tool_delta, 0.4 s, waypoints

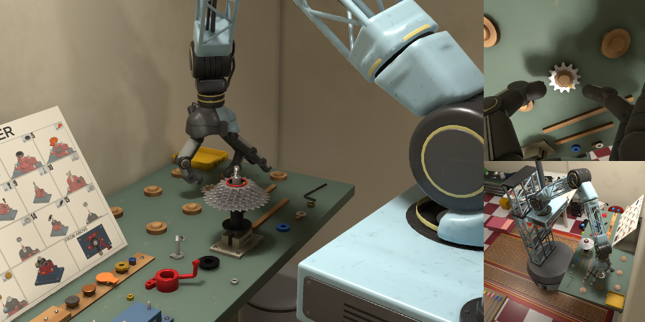R -67 577 1380, 0 100 1, 88 -1 48, 51, tips 0 -38 161, 30 123 158, 0 36 163, -30 124 157. Camera 618, 0 36 93, 100 0 0

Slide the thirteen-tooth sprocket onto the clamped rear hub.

R502500527500500499501t500501498i500501499m500500499r500500500
